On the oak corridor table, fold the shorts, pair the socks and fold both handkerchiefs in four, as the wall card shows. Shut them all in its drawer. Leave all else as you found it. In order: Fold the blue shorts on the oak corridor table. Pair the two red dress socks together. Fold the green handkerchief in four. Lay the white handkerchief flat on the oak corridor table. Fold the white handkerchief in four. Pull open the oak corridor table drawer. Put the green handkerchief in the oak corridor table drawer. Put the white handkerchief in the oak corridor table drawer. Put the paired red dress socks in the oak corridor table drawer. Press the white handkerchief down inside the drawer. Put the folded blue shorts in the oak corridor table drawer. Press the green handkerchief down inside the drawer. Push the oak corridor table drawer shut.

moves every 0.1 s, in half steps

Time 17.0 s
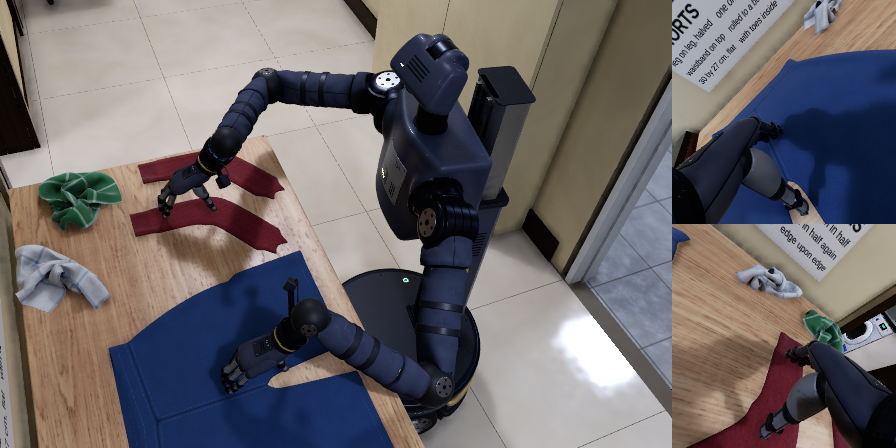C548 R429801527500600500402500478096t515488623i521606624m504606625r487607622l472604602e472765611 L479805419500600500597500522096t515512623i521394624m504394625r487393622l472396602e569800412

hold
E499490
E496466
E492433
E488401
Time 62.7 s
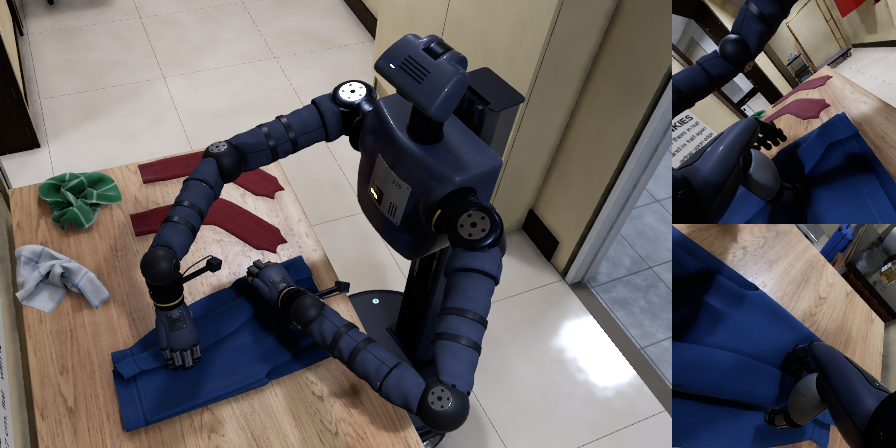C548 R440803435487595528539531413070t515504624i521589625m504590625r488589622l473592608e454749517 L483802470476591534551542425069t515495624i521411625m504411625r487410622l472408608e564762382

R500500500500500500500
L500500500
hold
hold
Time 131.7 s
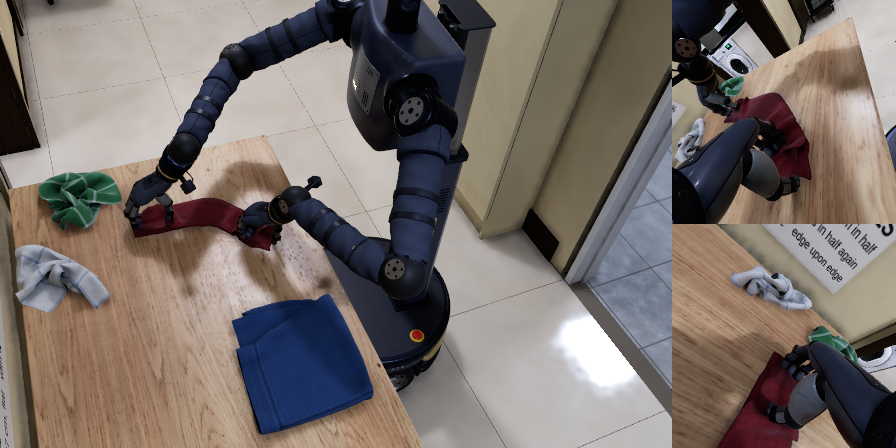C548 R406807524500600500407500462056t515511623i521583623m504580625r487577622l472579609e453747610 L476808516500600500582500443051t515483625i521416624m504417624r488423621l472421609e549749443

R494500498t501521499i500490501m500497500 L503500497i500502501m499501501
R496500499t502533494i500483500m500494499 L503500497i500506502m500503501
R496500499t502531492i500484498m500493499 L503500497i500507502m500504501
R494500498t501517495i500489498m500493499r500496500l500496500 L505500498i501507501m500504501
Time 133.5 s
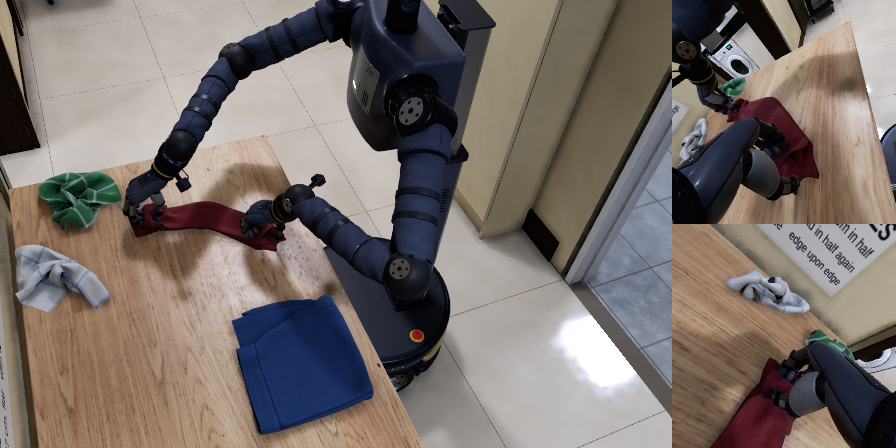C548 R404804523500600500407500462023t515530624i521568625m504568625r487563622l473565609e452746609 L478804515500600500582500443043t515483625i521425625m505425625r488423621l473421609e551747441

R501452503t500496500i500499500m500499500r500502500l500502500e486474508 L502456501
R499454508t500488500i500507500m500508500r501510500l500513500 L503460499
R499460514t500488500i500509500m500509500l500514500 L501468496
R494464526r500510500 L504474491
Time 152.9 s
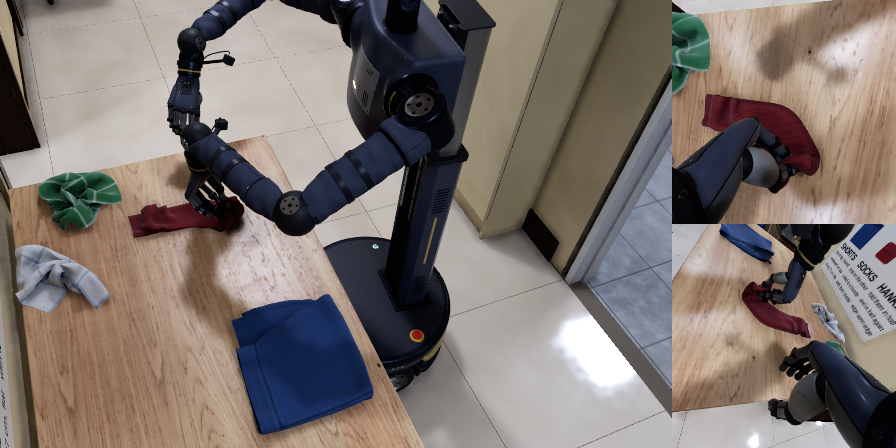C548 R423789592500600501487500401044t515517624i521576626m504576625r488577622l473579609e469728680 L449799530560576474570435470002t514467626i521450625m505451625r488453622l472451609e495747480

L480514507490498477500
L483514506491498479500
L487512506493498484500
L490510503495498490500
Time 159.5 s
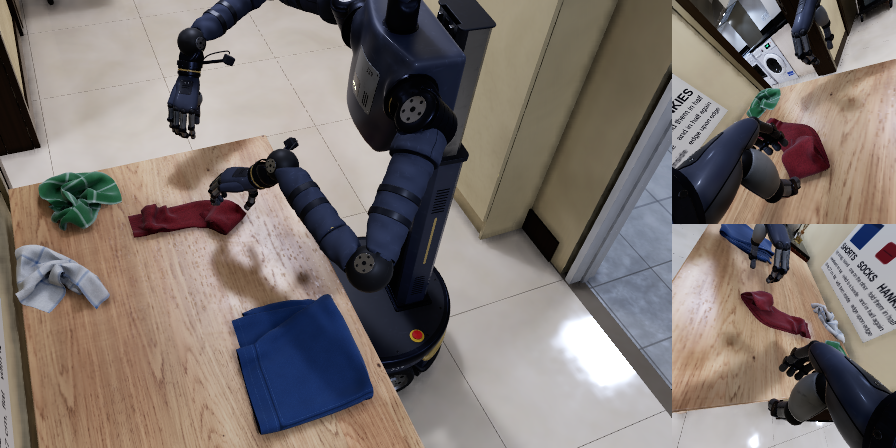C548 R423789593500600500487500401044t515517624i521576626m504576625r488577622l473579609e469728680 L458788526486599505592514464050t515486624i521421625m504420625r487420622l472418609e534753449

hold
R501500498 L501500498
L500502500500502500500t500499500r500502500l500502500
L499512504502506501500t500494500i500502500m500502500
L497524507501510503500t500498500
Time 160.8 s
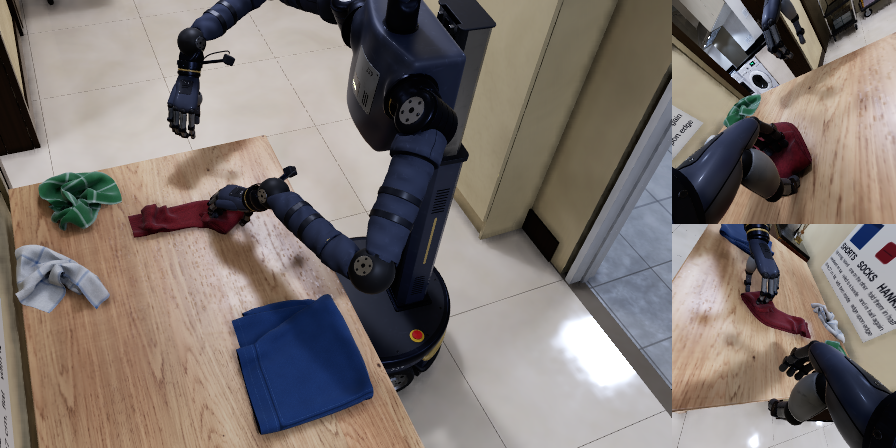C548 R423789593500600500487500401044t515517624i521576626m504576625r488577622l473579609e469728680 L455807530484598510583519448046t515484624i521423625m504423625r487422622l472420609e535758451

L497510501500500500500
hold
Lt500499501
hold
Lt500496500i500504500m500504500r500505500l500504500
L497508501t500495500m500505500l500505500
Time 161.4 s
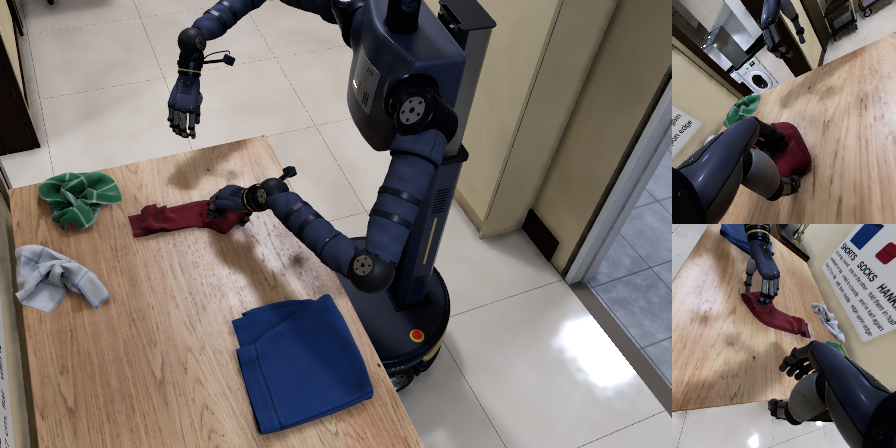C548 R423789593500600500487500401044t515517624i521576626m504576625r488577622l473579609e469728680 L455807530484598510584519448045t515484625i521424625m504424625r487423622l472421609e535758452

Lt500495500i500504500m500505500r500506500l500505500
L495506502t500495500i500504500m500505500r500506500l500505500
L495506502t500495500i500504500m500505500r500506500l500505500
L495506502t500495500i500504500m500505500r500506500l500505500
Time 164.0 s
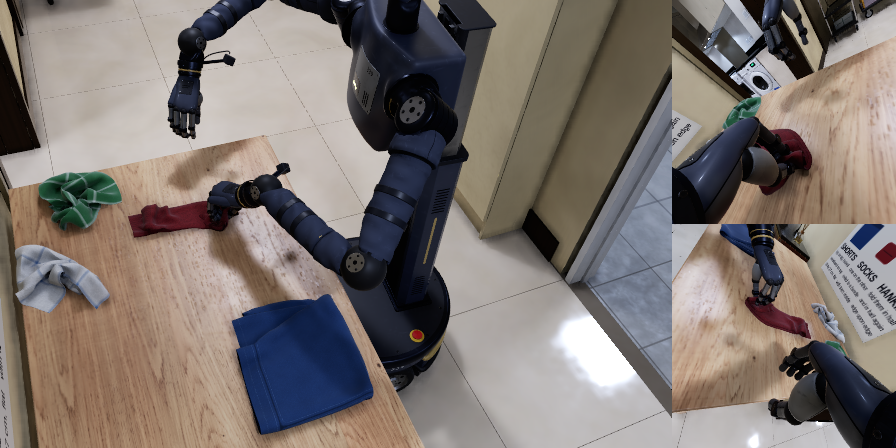C548 R423789593500600500487500401044t515517624i521576626m504576625r488577622l473579609e469728680 L451806532483598510583520448003t514464625i521446626m504445625r488451622l472451609e531759454

R498500499 L498502499498496495500m501509496
L496494500494492489500
L493486502491488484500
L492480503491488479500
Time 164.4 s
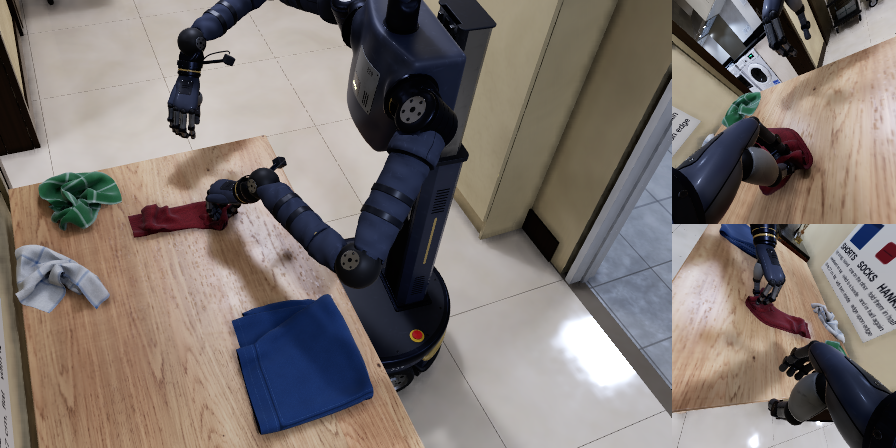C548 R423789592500600500487500401044t515517624i521576626m504576625r488577622l473579609e469728680 L450805532490599506587512452002t514464625i521446626m504446625r488451622l472451609e528758456

L490478505491486479500t505465483
L488478504491486479500
L486480503490486481500
L484482502490486481500
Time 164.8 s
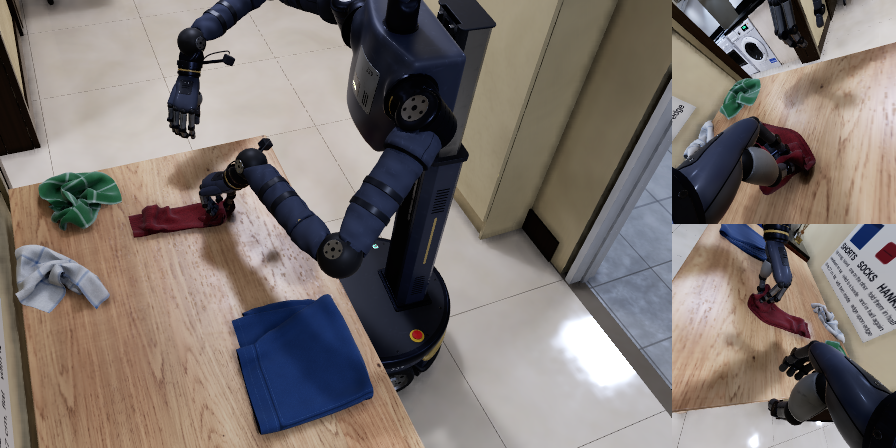C548 R423789592500600500487500401044t515517624i521576626m504576625r488577622l473579609e469728680 L448801533504600499592496461002t514464625i521447626m504446625r488452622l472451609e518756460

L484484502491486479500
L483486504493486480500
L481488504495484481500
L478490502495484481500
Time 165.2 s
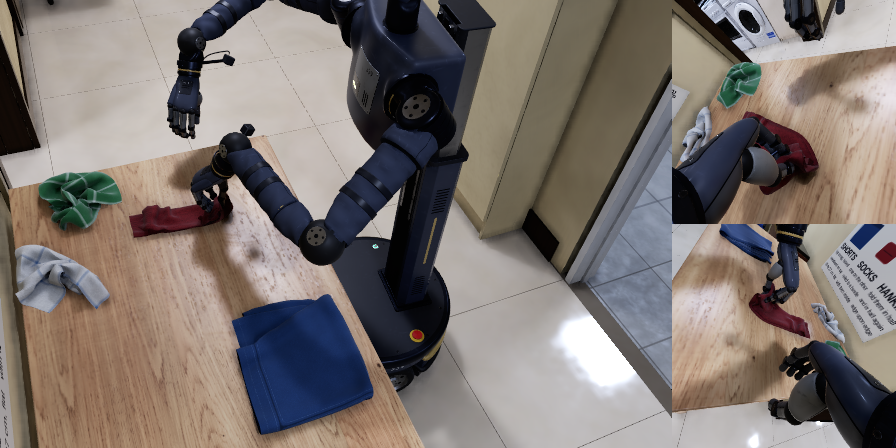C548 R423789592500600500487500401044t515517624i521576626m504576625r488577622l473579609e469728680 L445798534519598496594480472002t514464625i521447626m504446625r488452622l472451609e509753466

L477490499495484481500
L476490501496484481500
L474492501496484481500
L474492501496484481500
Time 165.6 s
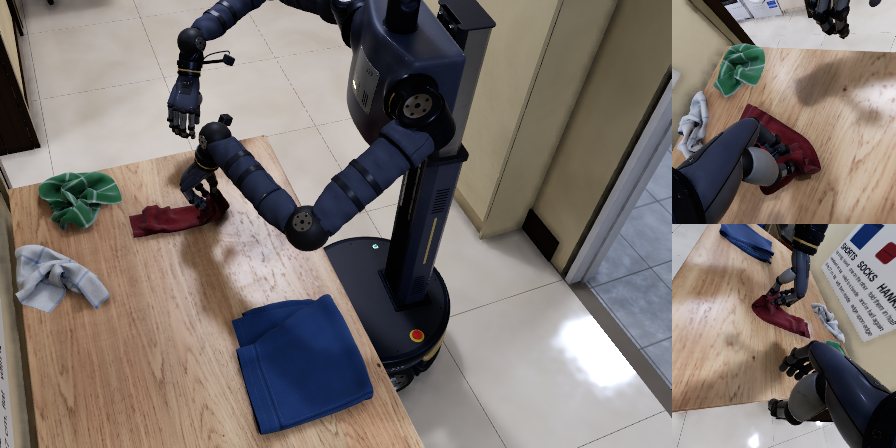C548 R423789592500600500487500401044t515517624i521576626m504576625r488577622l473579609e469728680 L440796534534594496593466484002t514463625i521447626m504446625r488452622l472451609e501750473

L473494498496482481500
L473498498496482481500
L474500496497484480500
L474502496499484480500
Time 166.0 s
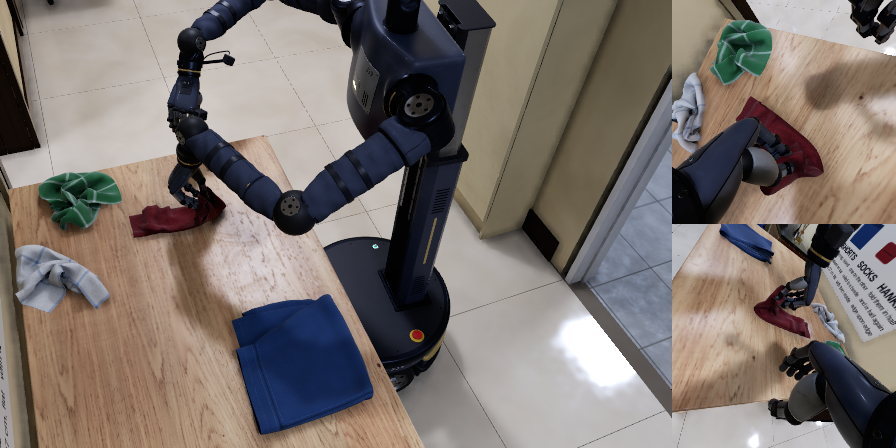C548 R423789592500600500487500401044t515517624i521576626m504576625r488577622l473579609e469728680 L435795533548588499588452496002t514463625i521447626m504446625r488452622l472451609e495747481

L474506494500482483500
L474510494500482483500
L472512494500482483500
L472516494502482484500
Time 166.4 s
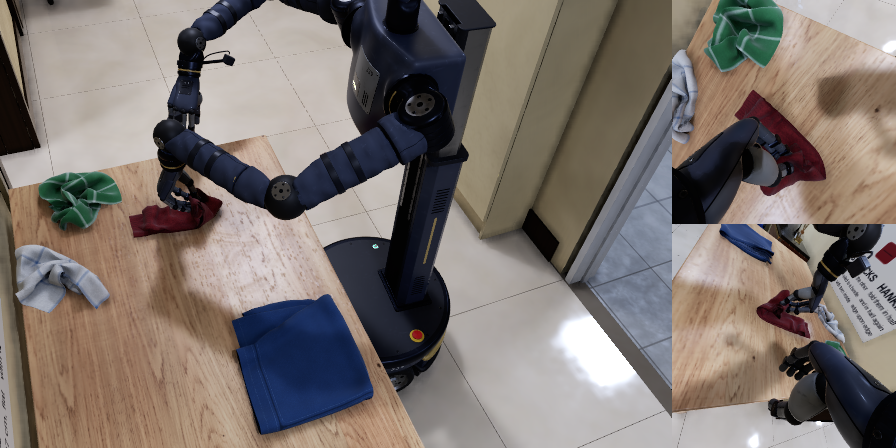C548 R423789592500600500487500401044t515517624i521576626m504576625r488577622l473579609e469728680 L430797533559581506580441507002t513463625i521447626m504446625r488452622l472451609e490745489

L475516492501484486500r500501500
L479516494501486487500
L484512496500490489500e484480535
L489508496500492494500e485480522
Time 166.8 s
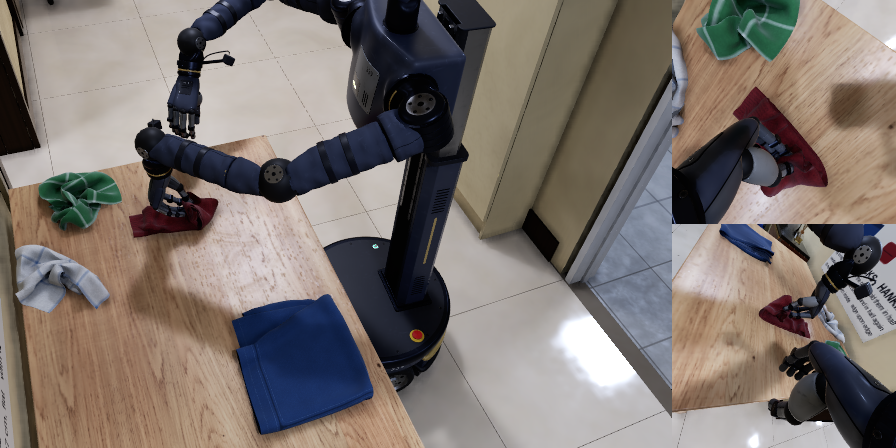C548 R423789592500600500487500401044t515517624i521576626m504576625r488577622l473579609e469728680 L426800532566574514573433514002t513463625i521447626m504446625r488452622l472451609e486741498

hold
L498502499
L500500500500500500500
hold
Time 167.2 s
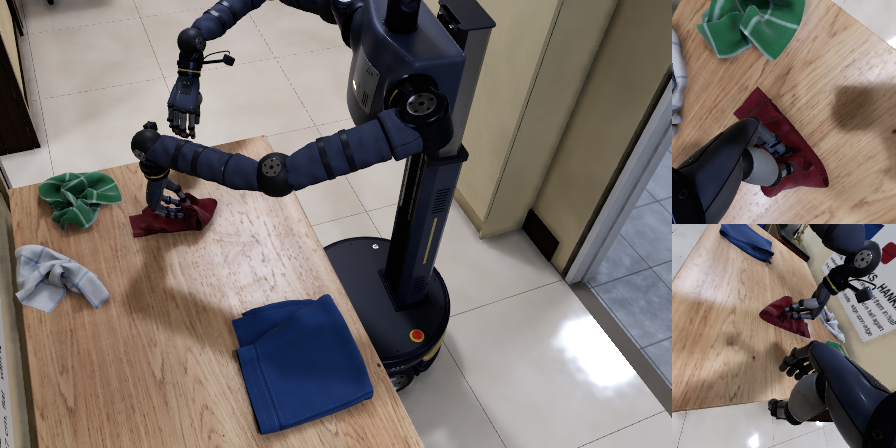C548 R423789592500600500487500401044t515517624i521576626m504576625r488577622l473579609e469728680 L425800531566573515571432516002t513463625i521447626m504446625r488452622l472451609e485740499

hold
L500504500
L497508501
L497510501e495492507
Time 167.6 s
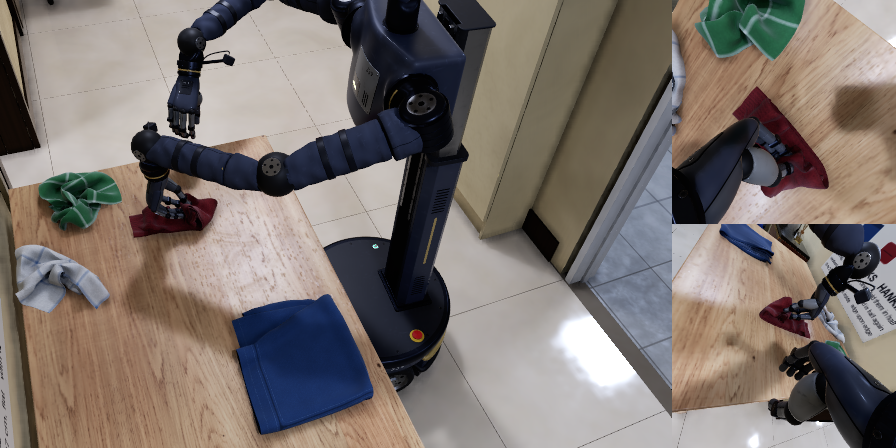C548 R423789592500600500487500401044t515517624i521576626m504576625r488577622l473579609e469728680 L424801532567573515571432516002t513463625i521447626m504446625r488452622l472451609e485740500

L497508501e497490503
L498504499
hold
hold
hold
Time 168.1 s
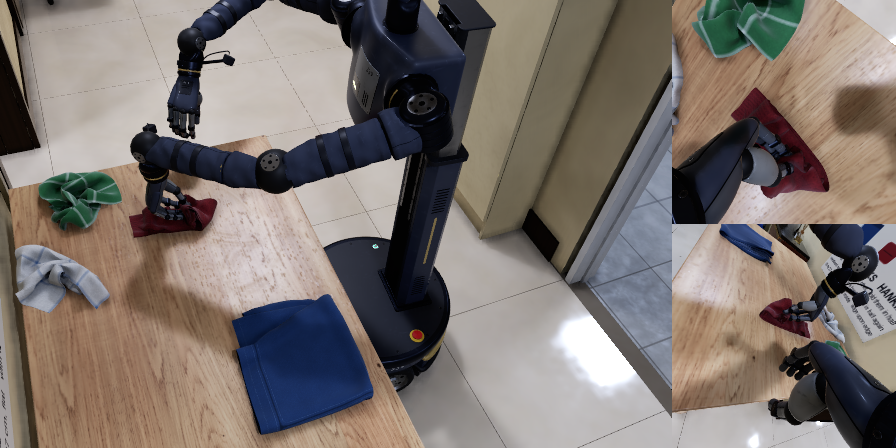C548 R423789592500600500487500401044t515517624i521576626m504576625r488577622l473579609e469728680 L424802532566573515571432516002t513463625i521447626m504446625r488452622l472451609e484739500

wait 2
L500500500t506469485i499517492m501506497r500499500l500498500
L498498499t504485493i500502498m500498499r499493500l499492501
Lt503504499i502490499m500489500r500483500l499482500e496488500
L498496499t503512500i503486500m500488500r500482500l500481500
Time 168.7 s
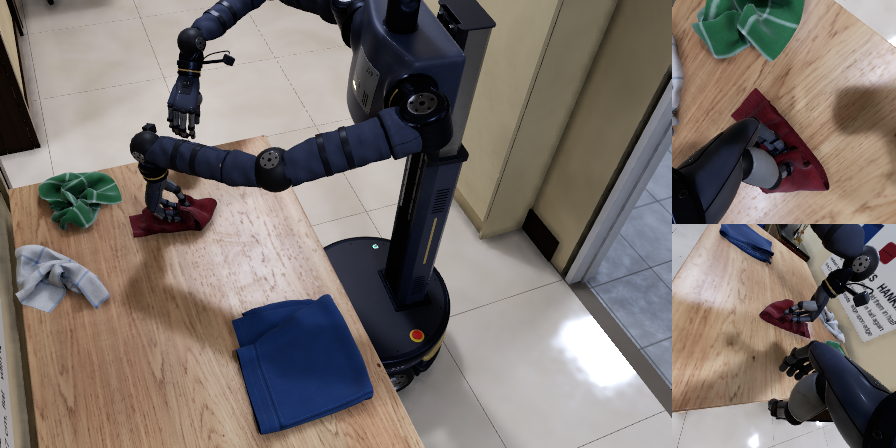C548 R423789592500600500487500401044t515517624i521576626m504576625r488577622l473579609e469728680 L424802532567573515571432516009t514464623i521441625m504439624r487441622l471439610e484738501

L496496499t502514501i502486499m500488501
L496496499i501492500m500494501r500494499l501494499
Lt500503501i500498500e496488500
L498498499t499500500m500501500
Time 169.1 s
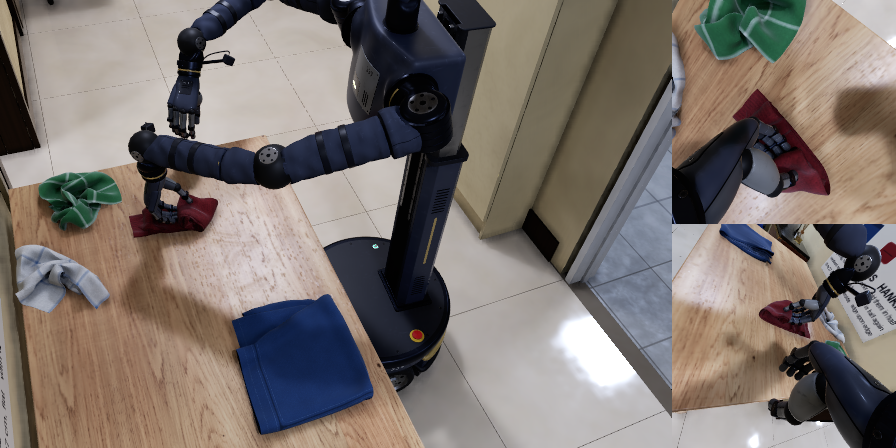C548 R423789592500600500487500401044t515517624i521576626m504576625r488577622l473579609e469728680 L423801531567573515571432516030t515476625i521431625m504431625r487432621l472430609e483736501

L497496497t500499500m500501500
L498496499
hold
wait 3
L500500500
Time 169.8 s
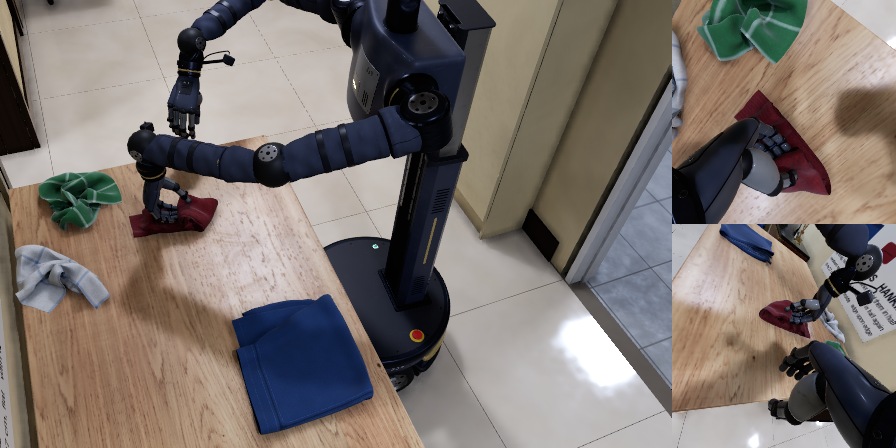C548 R423789592500600500487500401044t515517624i521576626m504576625r488577622l473579609e469728680 L423801531567573515571432516028t515475625i521431625m504432625r487431621l472430609e483735501

L494492500499500502500t500508500i500492500m500492500r500492500l500492500
L486480497499500508500t500514500i500486500m500486500r500488501l500486500
L481470495496500516500i500488500r500488500
L481464493495500519500
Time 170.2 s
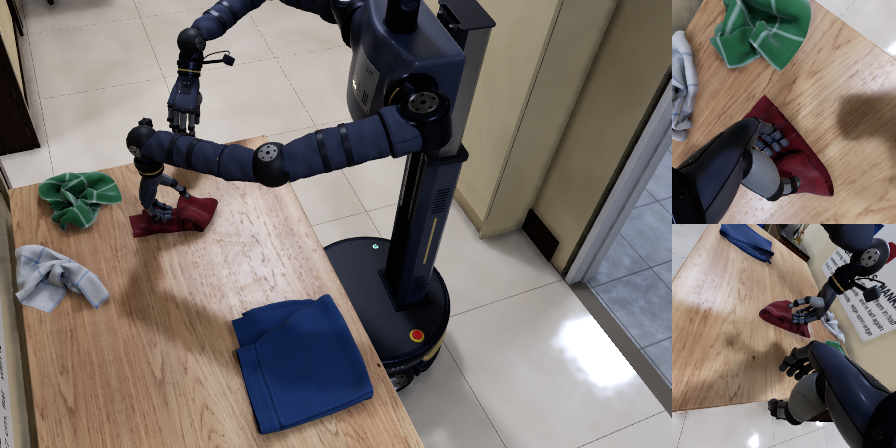C548 R423789593500600500487500401044t515517624i521576626m504576625r488577622l473579609e469728680 L420797531562577514575436517052t515486625i521420626m504420625r487421622l472417609e483733499

L490462494495502524500r500497500
L503464497496504526500e516486431
L517470500495504528500
L526472504495506530500
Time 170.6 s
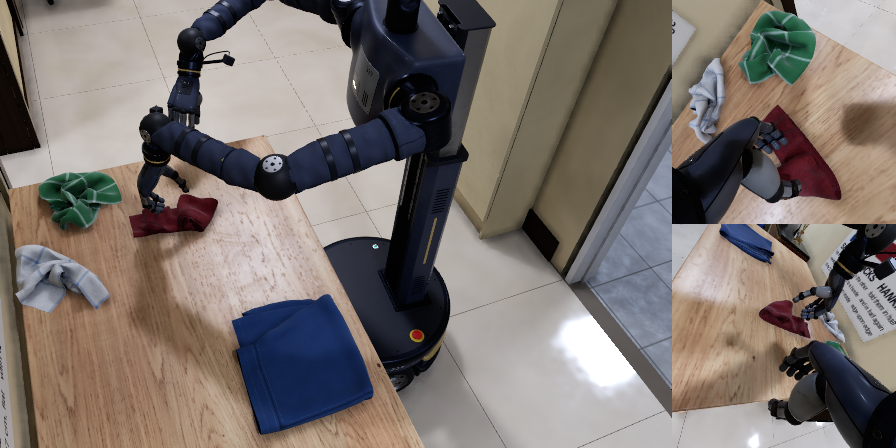C548 R423789592500600500487500401044t515517624i521576626m504576625r488577622l473579609e469728680 L419790530546588509586453517056t515489625i521418626m504418625r487417622l472416609e486731486

L535474505495506530500
L538476506495506528500
L540482507495506528500
L540490507495506528500
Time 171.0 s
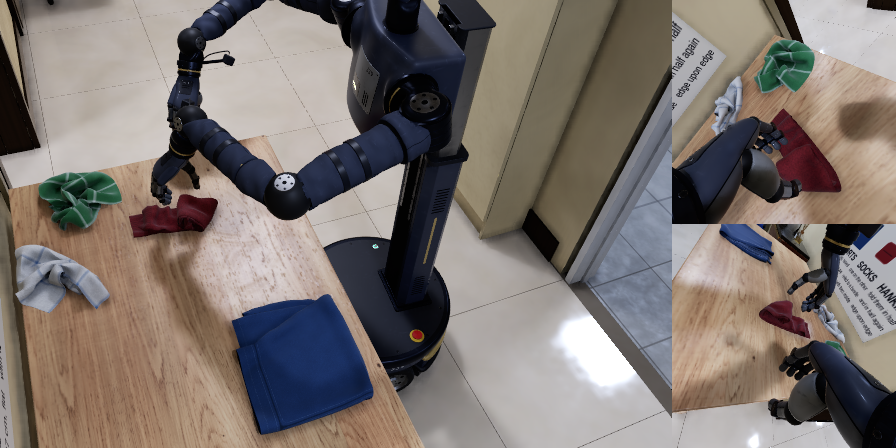C548 R423789592500600500487500401044t515517624i521576626m504576625r488577622l473579609e469728680 L426785531525597504596474514056t515489625i521418626m504418625r487418622l472416609e493730473

L541496505495508528500
L542498503498510527500
L542500501498510527500e532504461
L543504500498510527500
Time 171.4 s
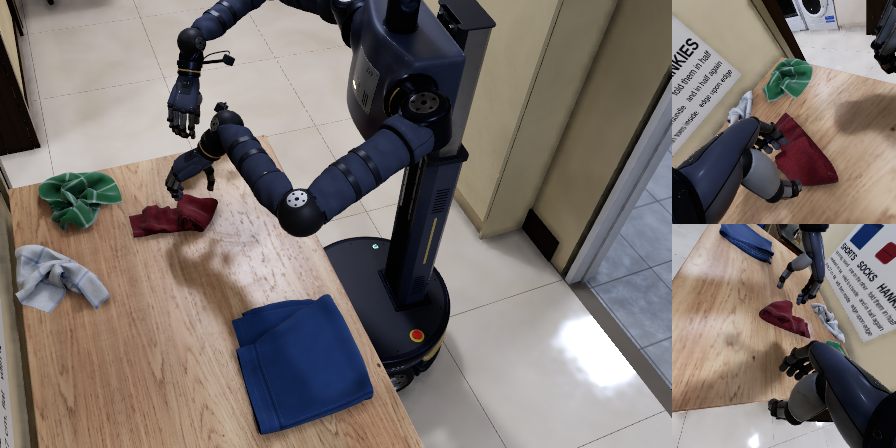C548 R423789592500600500487500401044t515517624i521576626m504576625r488577622l473579609e469728680 L434785531505600501600495509056t515489625i521418626m504418625r487418622l472416609e500732464

L540504503498510527500
L540506503499508523500
L532504500499508519500
L524504499499506514500
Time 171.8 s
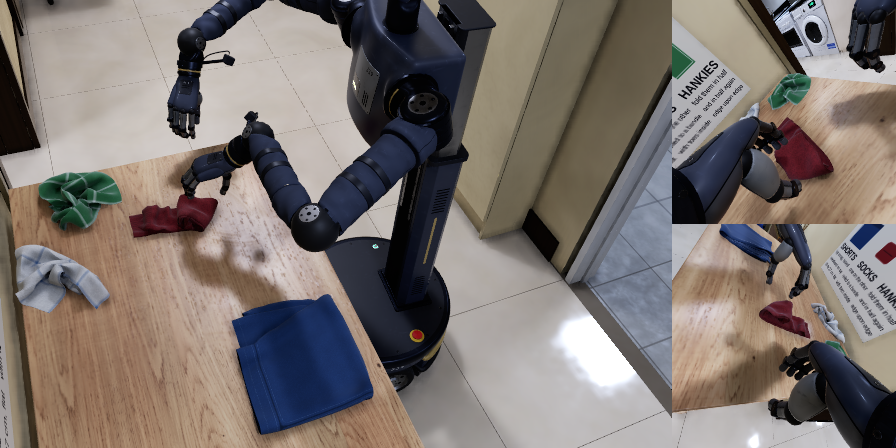C548 R423789592500600500487500401044t515517624i521576626m504576625r488577622l473579609e469728680 L441786532486599500599514502056t515489625i521418626m504418625r487418622l472416609e507735458

L514504501499504508500
hold
L500500500
hold
hold
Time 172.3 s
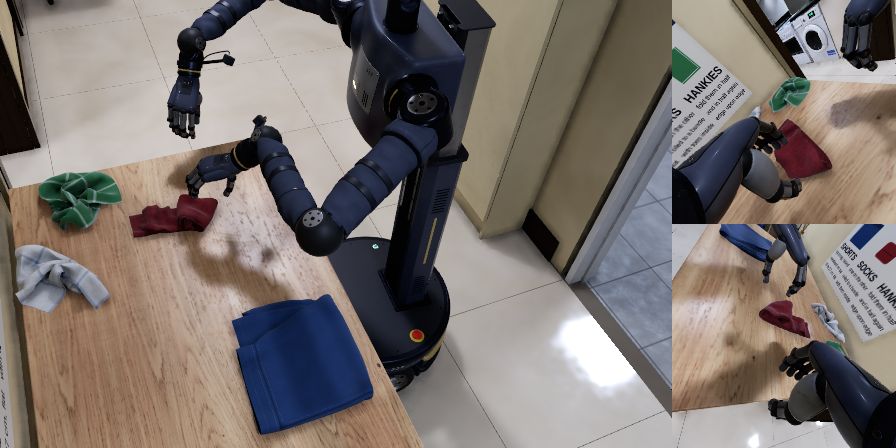C548 R423789593500600500487500401044t515517624i521576626m504576625r488577622l473579609e469728680 L443786532483599500599517500056t515489625i521418626m504418625r487418622l472416609e508736457

L497510503500498500500
L492522505
L488532508500496500500
L486538509
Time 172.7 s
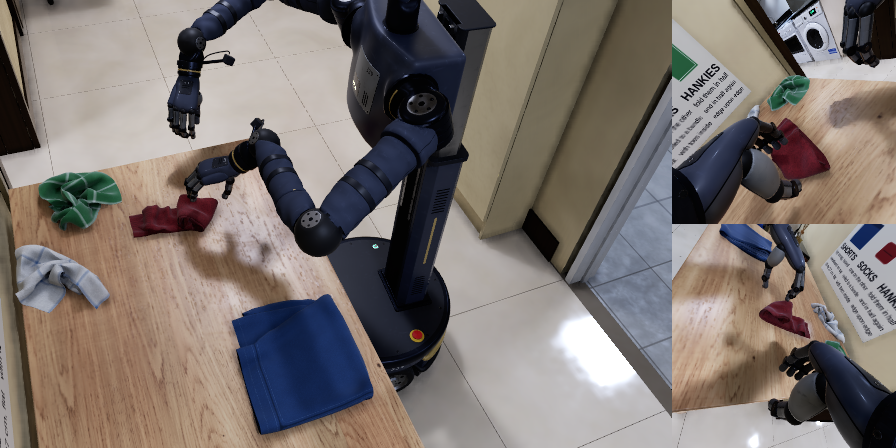C548 R423789592500600500487500401044t515517624i521576626m504576625r488577622l473579609e469728680 L442790533483599500598517502056t515489625i521418626m504418625r487418622l472416609e507739459

L486540508500496500500e491518518
L489542506500496500500e493518517
L490542505e497520514
L491542501e500520511
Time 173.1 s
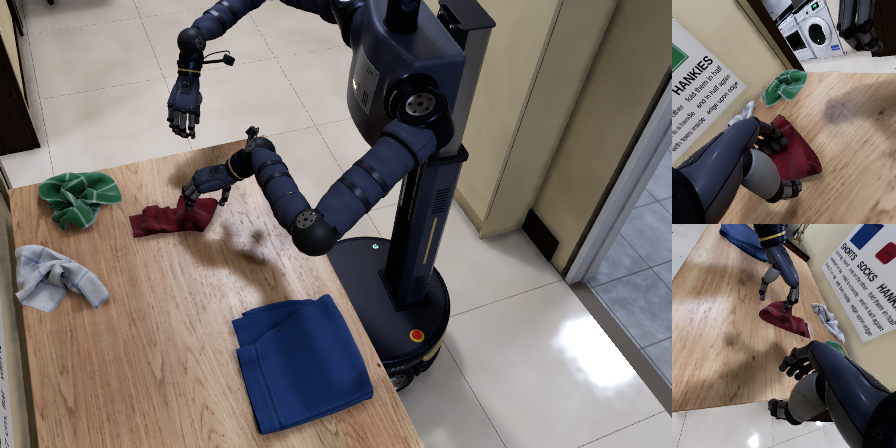C548 R423789592500600500487500401044t515517624i521576626m504576625r488577622l473579609e469728680 L439799534483599499598517504056t515489625i521418626m504418625r487418622l472416609e506743463

L494538500
L494532500
L497526501
L498518499
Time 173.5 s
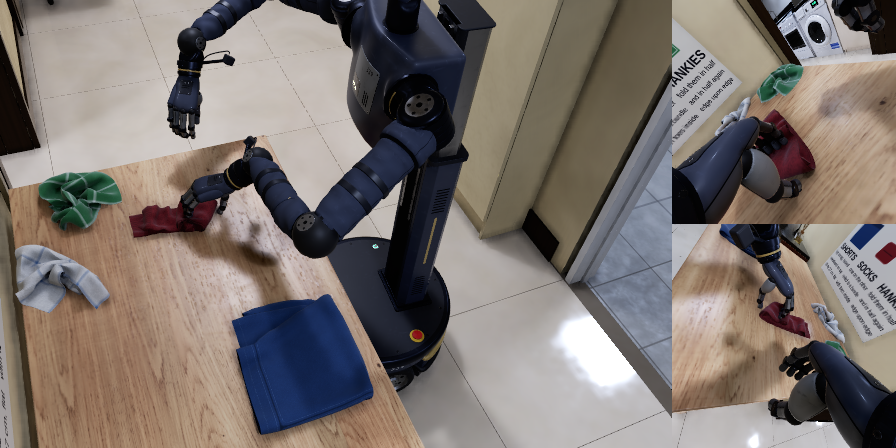C548 R423789592500600500487500401044t515517624i521576626m504576625r488577622l473579609e469728680 L437806534483598499598517504056t515489625i521418626m504418625r487417622l472416609e506747464

L500512500
hold
Lr501499500
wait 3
Lt500499500i500501500r500500499l500502500
L498508499t500495500i500505500m500505500r500505500l500506500
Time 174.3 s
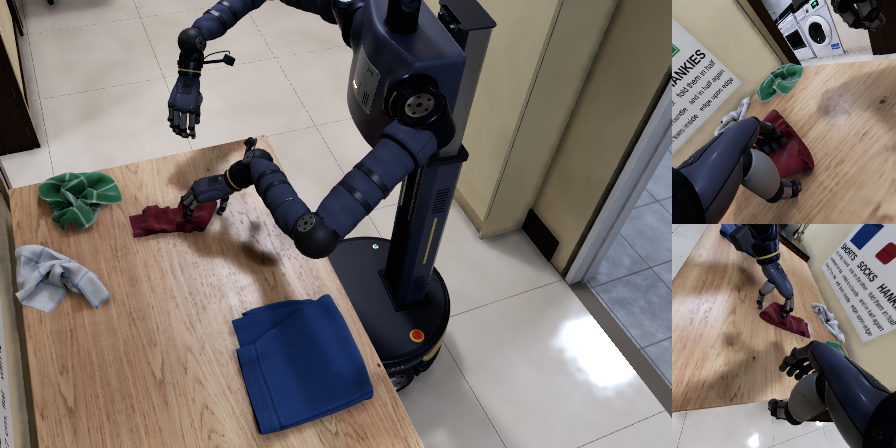C548 R423789592500600500487500401044t515517624i521576626m504576625r488577622l473579609e469728680 L437807534482598499598518504056t515489624i521418626m504418625r488417621l472416609e507747464

L496506499l500506500
L494506498t500495500i500505500r500505500l501506500
L494506500t500496500i500505500m500504501r500505500l501506500
L496506500t500496500i500505500m500504501r500505500l500506500
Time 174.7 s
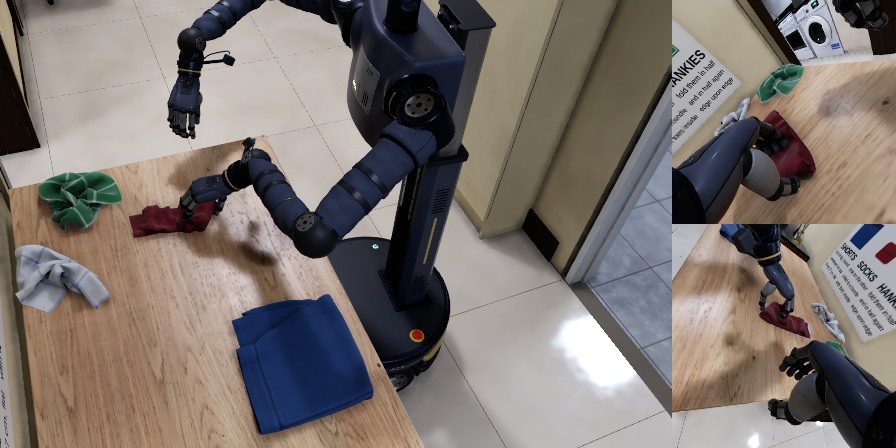C548 R423789592500600500487500401044t515517624i521576626m504576625r488577622l473579609e469728680 L436807534482598499598518504045t515484624i521424626m504423625r488422621l473424609e506747465

L496506499501498498500t500496500i500506500m500504501r500505500l500506500
L496506499t500496500i500506500m500505500r500505500l500505500
L496506499t500496500i500506500m500505500r500505500l500505500
L496506499t500495500i500506500m500505500r500505500l500505500
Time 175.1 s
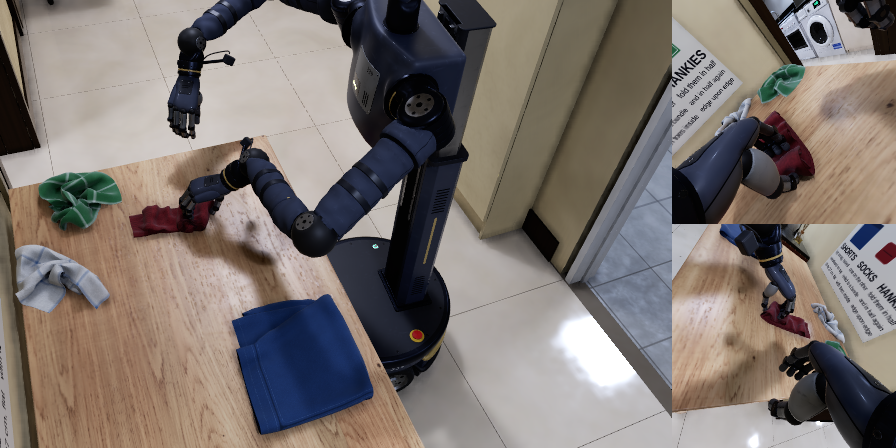C548 R423789593500600500487500401044t515517624i521576626m504576625r488577622l473579609e469728680 L435806534482598499598518505035t515479625i521430626m504429625r488428621l472431609e506747465

L496508499t500495500i500506500m500504501r500505500l500505500
L496508499t500495500i500506500m500504501r500505500l500505500
L496506499t500494500i500507500m500504501r500505500l500505500
L496508499t500494500i500507500m500505500r500505500l500504500
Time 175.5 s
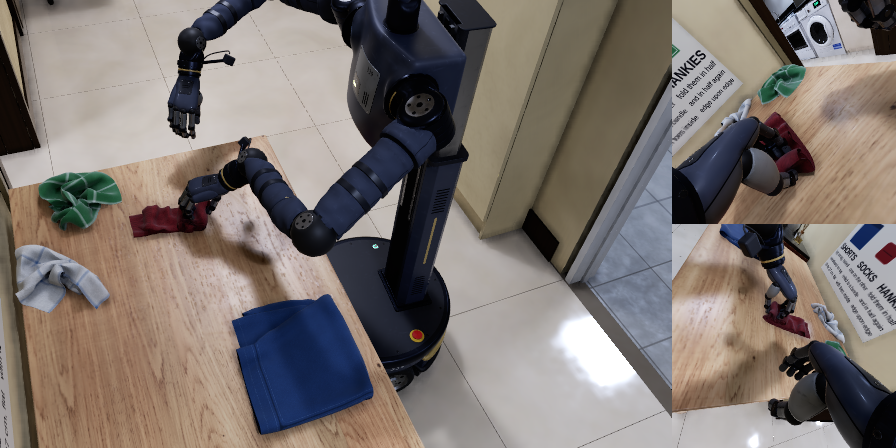C548 R423789593500600500487500401044t515517624i521576626m504576625r488577622l473579609e469728680 L434806534482598499598518505024t516474625i521437626m504433625r488433621l472438609e505747465

L496508499t499494500i500507500m500505500r500505500l500505500
L496508499t499494499i500508499m500505500r500505500l500505500
L496508499t499493499i500508499m500505500r500505500l500505500
L496508499i500508499m500505500r500505500l500505500
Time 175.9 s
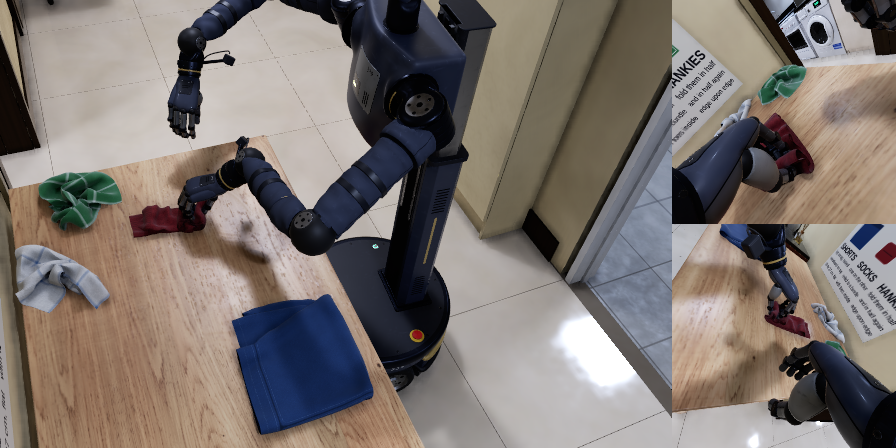C548 R423789593500600500487500401044t515517624i521576626m504576625r488577622l473579609e469728680 L432806534482598499598518505012t515469625i521445626m504439625r488438622l472444609e505747466

L496508499t500494500m500504500r500505500l500505500
L496508499t500494499i500507498m500504500r500505500l501505500
L496508499t500498499m500504500r500505500l501504500
Lm500504501r500505500
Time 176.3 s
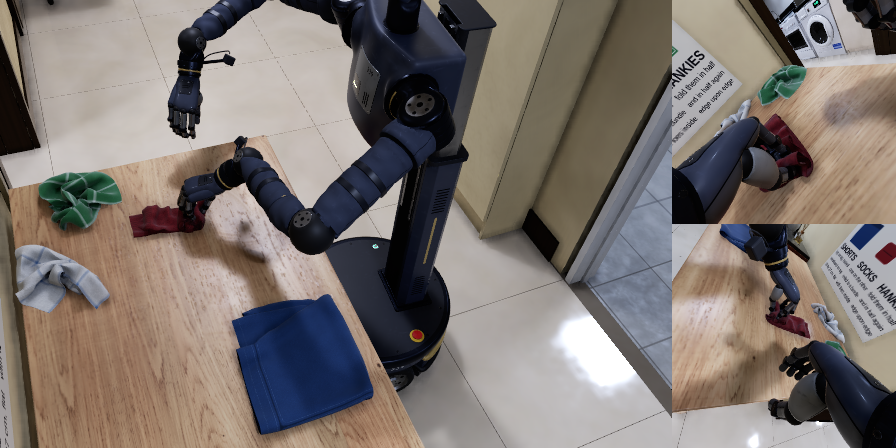C548 R423789593500600500487500401044t515517624i521576626m504576625r488577622l473579609e469728680 L431806534482598499598518505008t515469625i521450626m504443625r487444622l473450609e504747466

Li500501500m500504501r500506500
Lm500505500r500506500
Lt501495499m501501500r500507500
Lt502483495i499508497m501503498
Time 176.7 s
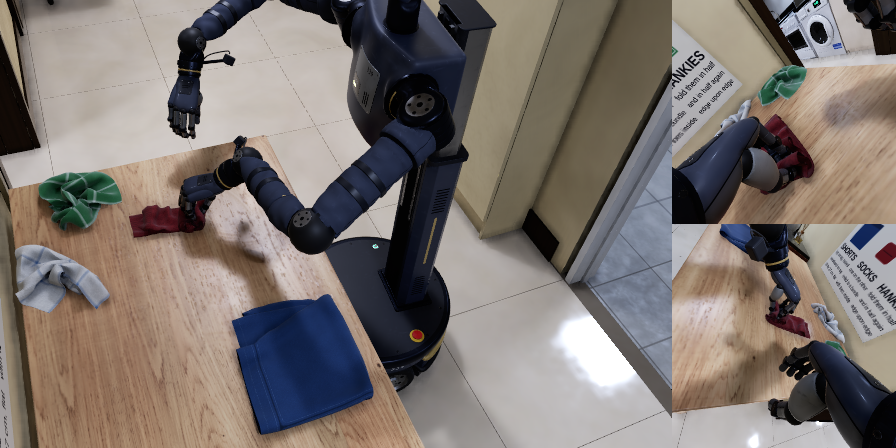C548 R423789593500600500487500401044t515517624i521576626m504576625r488577622l473579609e469728680 L431806534482598499598518505007t515471625i522450626m504447625r487450622l473451609e504747466

Lt503471490i498514494m501506497
Lt504464484i497518491m500508496
hold
Lt504466485i497519491
hold
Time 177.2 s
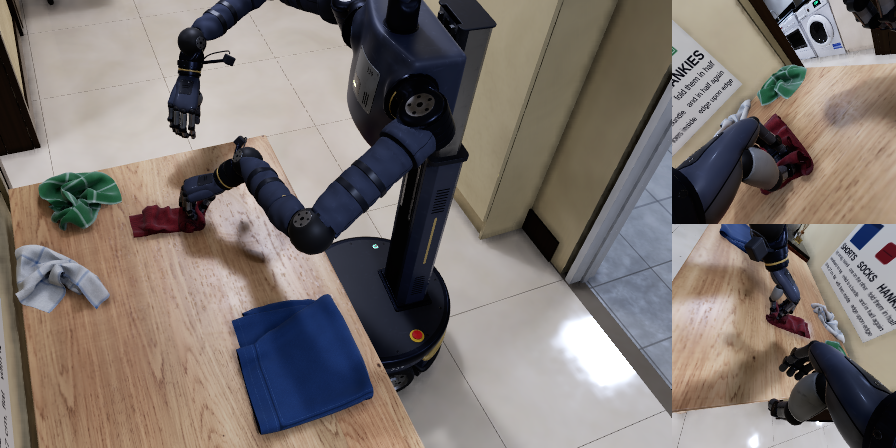C548 R423789593500600500487500401044t515517624i521576626m504576625r488577622l473579609e469728680 L431806534482598499598518505002t515466624i521450626m503448624r487453622l473451609e504747466

Lt504466485m501508497
L509504499501498498500
L519502501501494498500e501498498
L530498505501492496500t504466484i498521490
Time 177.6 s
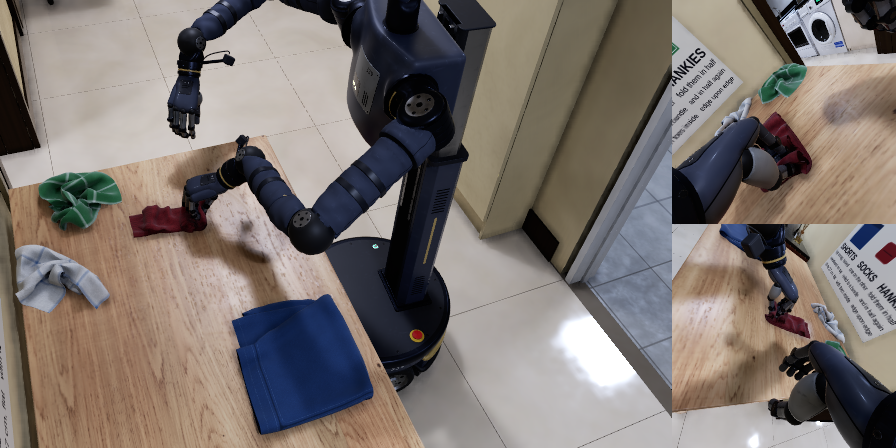C548 R423789592500600500487500401044t515517624i521576626m504576625r488577622l473579609e469728680 L434806534483599499598517507002t515466624i521449626m503449625r487453622l473451609e504747466

L537494510500490496500m501509496
L539492511500490496500
L538492513501490496500
L541494512501492496500t504465484m502508496
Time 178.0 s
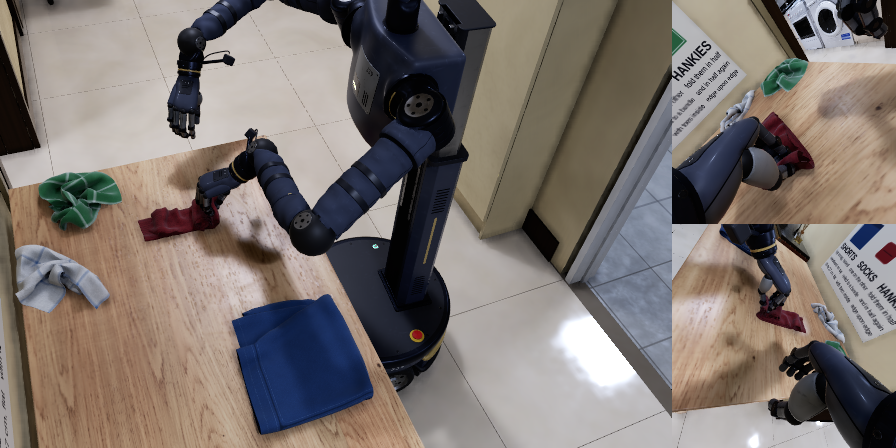C548 R423789593500600500487500401044t515517624i521576626m504576625r488577622l473579609e469728680 L442804537486599499598514515001t515466624i522450626m502449625r487453622l473451609e505748467

L544498513500492496500
L546498514500492496500r500500499e498506506
L545498517500494494500
L539498515500494494500
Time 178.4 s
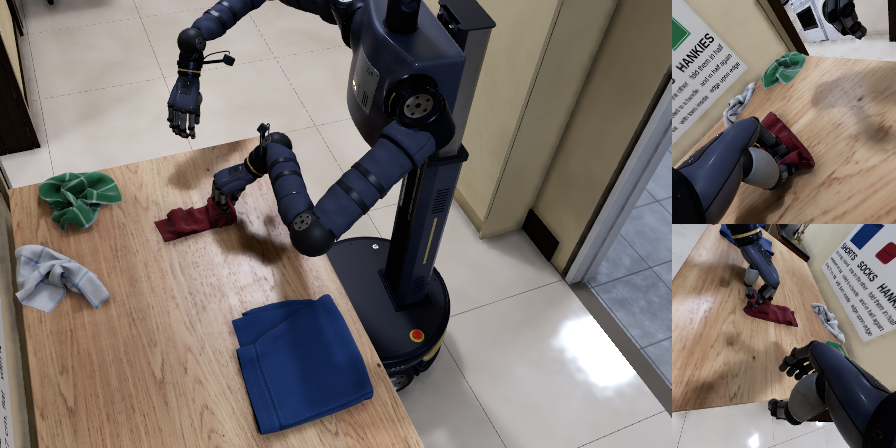C548 R423789592500600500487500401044t515517624i521576626m504576625r488577622l473579609e469728680 L452804540489599498597511520001t515466625i522450626m504449625r487453622l473451609e505750468

L530498512502494494500
L513494505502496488500
L498486499503496482500
L487474495505496476500
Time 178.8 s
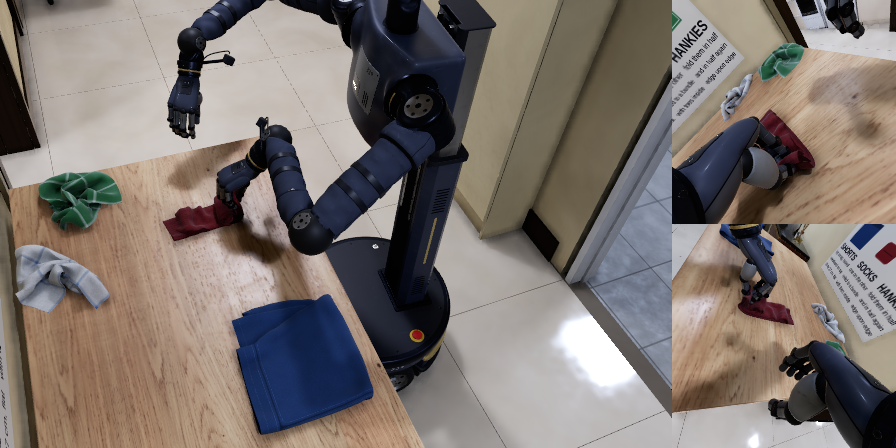C548 R423789592500600500487500401044t515517624i521576626m504576625r488577622l473579609e469728680 L454802541499600500597501523001t515466625i522450626m504449625r487453621l473451609e504750469

L481468493506496474500
L477466493506496474500
L474470494508498475500e481470505
L474476494508498473500
